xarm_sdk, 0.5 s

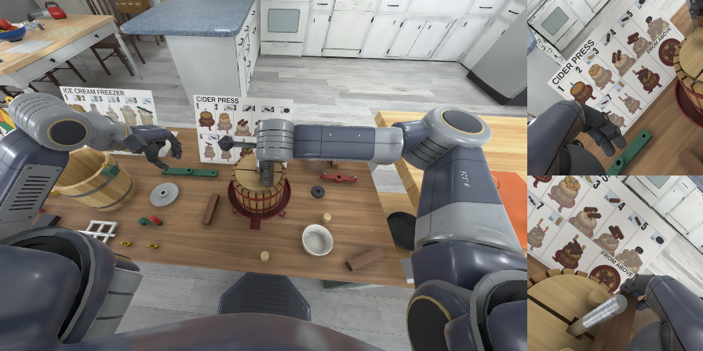R 449 22 245, 0 0 -100, 100 1 0, 96, tips 15 -24 117, 22 117 118, 4 117 120, -12 110 120, -28 107 100. L 403 297 293, 0 0 -100, -97 26 0, 28, tips 15 -25 124, 24 -68 126, 6 -68 125, -10 -40 66, -22 -39 59. Base. Head 5 54. Camera 106 8 670, 58 5 -81, 9 -100 0
right.set_servo_cartesian([448.5, 22.3, 244.8, 179.9, 0.2, 90.3])
right.set_gripper_position(850)
right.move_thumb(15.1, -24.3, 116.9)
right.move_index(21.8, 116.9, 117.9)
right.move_middle(4.4, 116.5, 120.0)
right.move_ring(-12.5, 110.0, 120.1)
right.move_little(-28.3, 106.6, 100.4)
left.set_servo_cartesian([403.2, 297.1, 293.1, -179.8, -0.1, -105.1])
left.set_gripper_position(248)
left.move_thumb(15.4, -25.1, 124.4)
left.move_index(23.9, -68.4, 125.6)
left.move_middle(6.0, -67.9, 125.3)
left.move_ring(-9.7, -40.0, 65.8)
left.move_little(-21.5, -39.2, 59.5)
base.move(0.0, 0.0, 0.0)
head.move(5.0, 54.4)

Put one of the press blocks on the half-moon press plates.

right.set_servo_cartesian([450.8, 25.0, 241.4, 179.2, -2.3, 90.3])
right.move_thumb(12.8, -15.1, 120.1)
right.move_index(20.8, 96.5, 124.6)
right.move_middle(4.5, 106.8, 122.1)
left.set_servo_cartesian([403.1, 297.0, 293.2, -179.8, -0.1, -105.1])
left.set_gripper_position(250)
left.move_thumb(15.4, -25.2, 124.4)
left.move_index(23.9, -68.7, 125.6)
left.move_middle(6.0, -68.0, 125.3)
left.move_ring(-9.7, -40.1, 65.0)
left.move_little(-21.0, -39.3, 58.8)
base.move(0.0, 0.2, 0.0)
head.move(4.9, 54.4)
